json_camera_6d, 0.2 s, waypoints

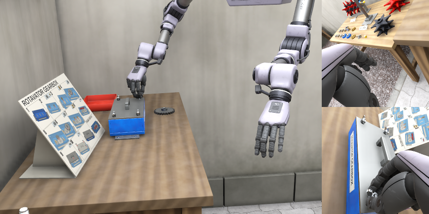R -99 -56 1744, 5 95 29, -47 28 -83, 6, tips 15 35 124, 21 54 125, 5 58 125, -11 40 61, -27 38 55. L 324 116 1117, 5 96 29, 55 -27 79, 96, tips 15 12 123, 26 -105 124, 5 -106 125, -16 -106 122, -40 -102 103. Base. Camera 1369, -5 -96 -29
{"right": {"position": [-0.099, -0.056, 1.744], "rotation": [0.879, 0.095, -0.466, -0.473, 0.283, -0.834], "gripper": 0.006, "thumb": [0.015, 0.035, 0.124], "index": [0.021, 0.054, 0.125], "middle": [0.005, 0.058, 0.125], "ring": [-0.011, 0.040, 0.061], "little": [-0.027, 0.038, 0.055]}, "left": {"position": [0.324, 0.116, 1.117], "rotation": [-0.831, -0.118, 0.544, 0.554, -0.270, 0.788], "gripper": 0.096, "thumb": [0.015, 0.012, 0.123], "index": [0.026, -0.105, 0.124], "middle": [0.005, -0.106, 0.125], "ring": [-0.016, -0.106, 0.122], "little": [-0.040, -0.102, 0.103]}, "base": [0.000, 0.000, 0.000]}

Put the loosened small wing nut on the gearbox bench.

{"right": {"position": [-0.101, -0.068, 1.741], "rotation": [0.903, 0.079, -0.422, -0.426, 0.287, -0.858], "gripper": 0.000, "thumb": [0.017, 0.054, 0.117], "index": [0.020, 0.046, 0.122], "middle": [0.005, 0.048, 0.121], "ring": [-0.011, 0.040, 0.058], "little": [-0.027, 0.039, 0.053]}, "left": {"position": [0.324, 0.116, 1.117], "rotation": [-0.831, -0.118, 0.544, 0.554, -0.269, 0.788], "gripper": 0.096, "thumb": [0.015, 0.012, 0.123], "index": [0.026, -0.105, 0.124], "middle": [0.005, -0.106, 0.125], "ring": [-0.016, -0.106, 0.122], "little": [-0.040, -0.102, 0.103]}, "base": [0.000, 0.000, 0.001]}
